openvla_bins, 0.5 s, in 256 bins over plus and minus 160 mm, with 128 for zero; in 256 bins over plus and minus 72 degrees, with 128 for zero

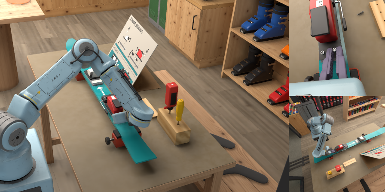R -82 84 1645, -36 4 93, 91 -20 37, 8. Base. Camera 1069, 5 -84 -55

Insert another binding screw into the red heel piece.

128 130 129 128 128 128 63 128 128 128
